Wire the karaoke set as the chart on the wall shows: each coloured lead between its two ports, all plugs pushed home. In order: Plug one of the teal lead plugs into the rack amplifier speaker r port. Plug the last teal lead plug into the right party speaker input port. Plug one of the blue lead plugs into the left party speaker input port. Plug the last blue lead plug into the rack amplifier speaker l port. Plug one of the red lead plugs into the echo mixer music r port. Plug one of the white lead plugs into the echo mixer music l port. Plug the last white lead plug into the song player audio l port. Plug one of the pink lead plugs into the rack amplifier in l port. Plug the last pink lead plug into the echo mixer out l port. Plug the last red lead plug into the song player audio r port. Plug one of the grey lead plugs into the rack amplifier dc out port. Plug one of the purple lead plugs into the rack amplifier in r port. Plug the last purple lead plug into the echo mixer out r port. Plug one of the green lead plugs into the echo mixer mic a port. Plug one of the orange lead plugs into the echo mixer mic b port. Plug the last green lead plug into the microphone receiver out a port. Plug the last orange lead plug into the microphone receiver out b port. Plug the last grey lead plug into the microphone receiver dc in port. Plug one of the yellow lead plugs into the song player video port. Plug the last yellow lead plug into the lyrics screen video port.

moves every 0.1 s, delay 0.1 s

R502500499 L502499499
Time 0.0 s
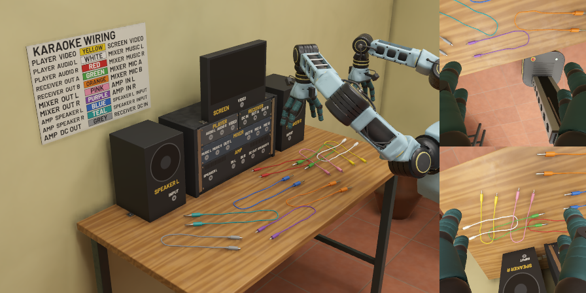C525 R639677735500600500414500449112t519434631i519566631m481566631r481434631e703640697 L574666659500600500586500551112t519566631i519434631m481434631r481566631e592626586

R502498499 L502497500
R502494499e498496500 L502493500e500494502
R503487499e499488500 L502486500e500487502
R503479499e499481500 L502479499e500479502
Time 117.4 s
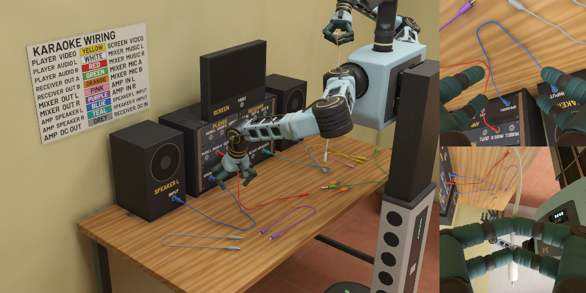C525 R618626752476577440593500462000t519495609i519506609m481506606r481493606e697623791 L515709628490595529405500469057t519536619i519463619m481463619r481536619e580630572

hold
hold
hold
hold
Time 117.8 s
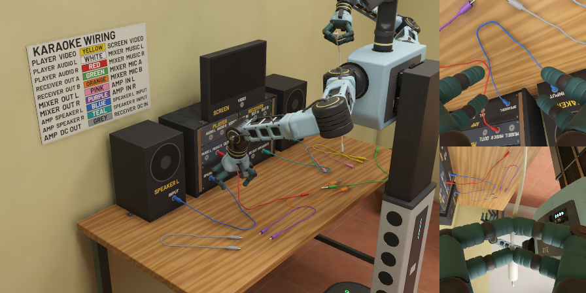C525 R618626752476576440593500462000t519495609i519506609m481506606r481493606e697623791 L515709628491595529405500469057t519536619i519463619m481463619r481536619e580630572

hold
B500501500
B500502500
B500502500
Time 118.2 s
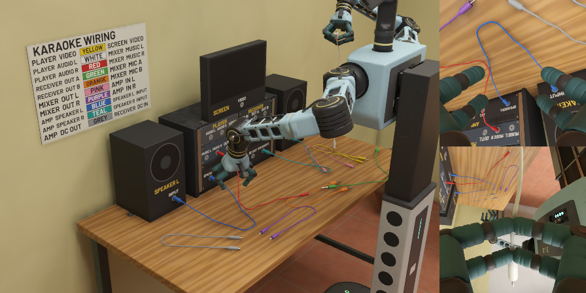C525 R618626751476576440593500462000t519495609i519506609m481506606r481493606e697623791 L515709628490595529405500469057t519536619i519463619m481463619r481536619e579630572

B500503500
B500504500
B500505500
B500505500
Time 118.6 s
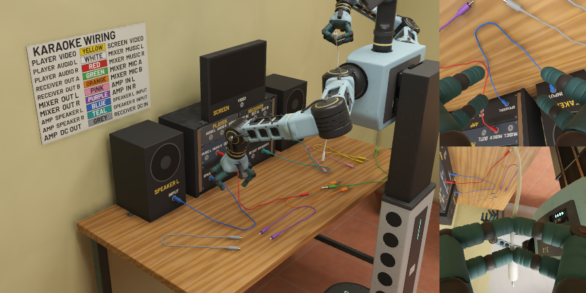C525 R617626750476576440593500462000t519495609i519506609m481506606r481493606e696623790 L514709627490595529405500469057t519536619i519463619m481463619r481536619e579630571

B500506500
B500507500
B500507500
B500508500
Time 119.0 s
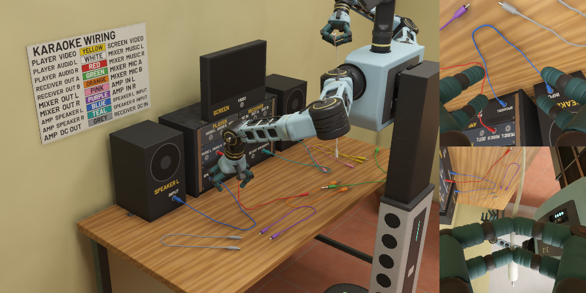C525 R615626748476576440593500462000t519495609i519506609m481506606r481493606e694623788 L512709625490595529405500469057t519536619i519463619m481463619r481536619e577630569

B500509500
B500509500
B500509500
B500509499
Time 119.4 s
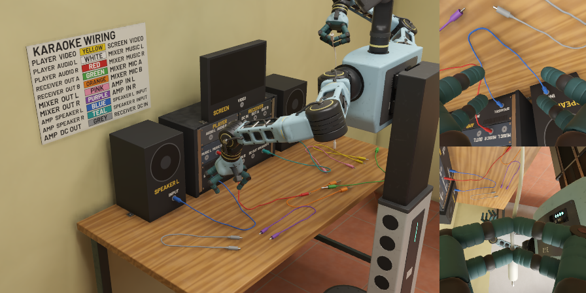C525 R613626745476576440593500462000t519495609i519506609m481506606r481493606e692623786 L509709622491595529405500469057t519536619i519463619m481463619r481536619e574630566

B501510499
B501510500
B500510500
B500511500
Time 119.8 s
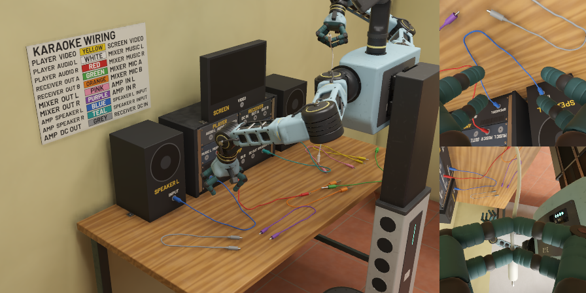C525 R610626743476576440593500462000t519495609i519506609m481506606r481493606e689623783 L506709619491595529405500469057t519536619i519463619m481463619r481536619e571630563

B500511500
B500511500
B500511500
B500511500
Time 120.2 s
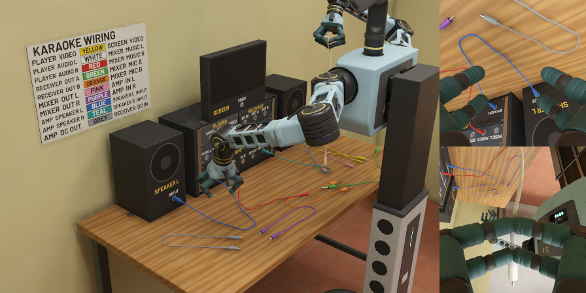C525 R607626739476576440593500462000t519495609i519506609m481506606r481493606e686623779 L503709616491595529405500469057t519536619i519463619m481463619r481536619e568630560

B500511500
B500510500
B500510500
B500510500
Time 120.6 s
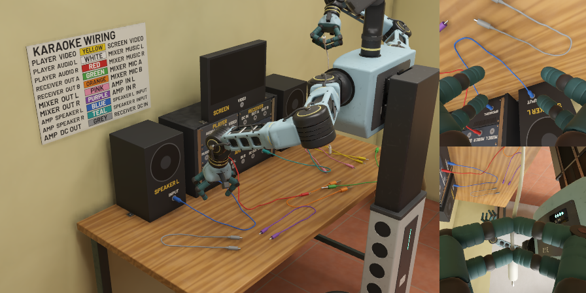C525 R604626735476577440593500462000t519495609i519506610m481506606r481493606e683623775 L500709612491595529405500469057t519536619i519463619m481463619r481536619e565630556

B500510499
B500509500
B500509500
B500509500
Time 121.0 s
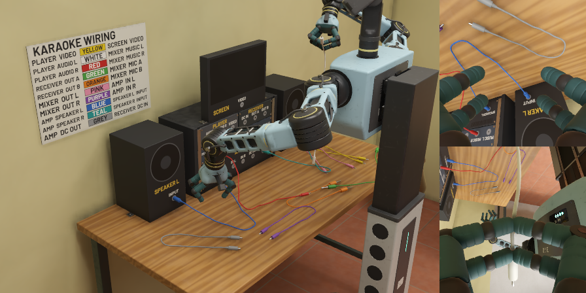C525 R600626732476576440593500462000t519495609i519506610m481506606r481493606e679623772 L497709609491595529405500469057t519536619i519463619m481463619r481536619e561630552

B500508500
B500507500
B500507500
B500507500
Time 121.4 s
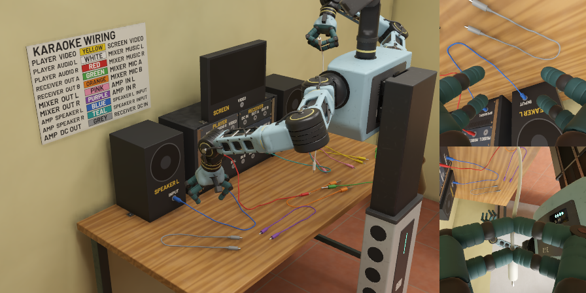C525 R599626730476577440593500462000t519495609i519506610m481506606r481493606e678623770 L495709607491595529405500469057t519536619i519463619m481463619r481536619e560630551

B501506500
B501505500
B500504500
B500503500
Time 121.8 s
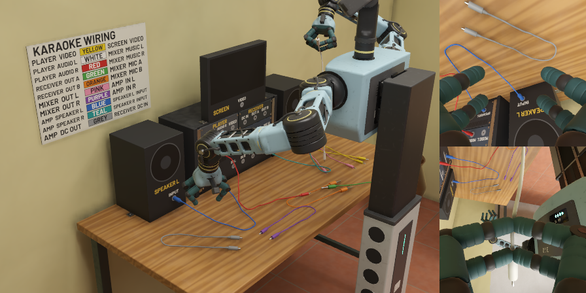C525 R597626728476577440593500462000t519495609i519506610m481506606r481493606e676623768 L493709605491595529405500469057t519536619i519463619m481463619r481536619e558630549

B500503500
hold
hold
B500501500
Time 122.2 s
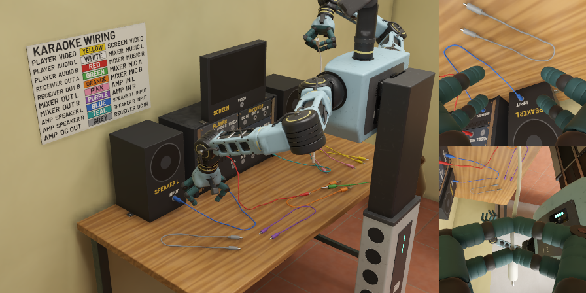C525 R596626727476577440593500462000t519495609i519506610m481506606r481493606e675623767 L492709604491595529405500469057t519536619i519463619m481463619r481536619e557630548

hold
hold
B500502499
B500503499
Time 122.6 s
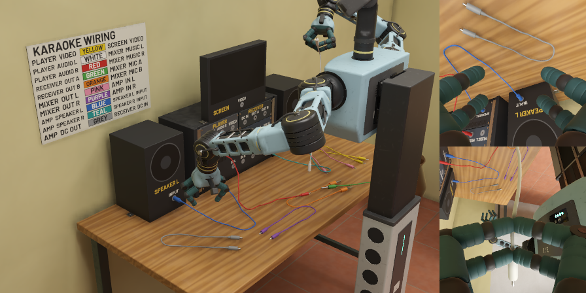C525 R596626727476576440593500462000t519495609i519506610m481506606r481493606e675623767 L492709604491595529405500469057t519536619i519463619m481463619r481536619e557630548

B500503500
B500504501
B500505500
B500506500
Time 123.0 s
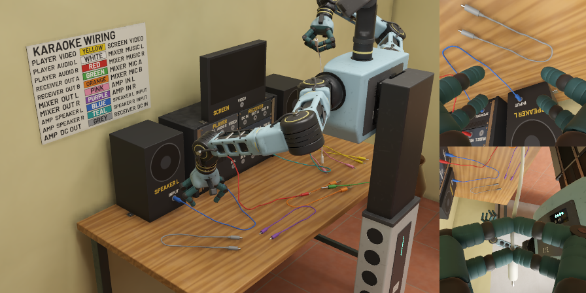C525 R595626726476576440593500462000t519495609i519506610m481506606r481493606e674623765 L491709603491595529405500469057t519536619i519463619m481463619r481536619e555630546

B500506500
B500507500
B500507500
B500508500
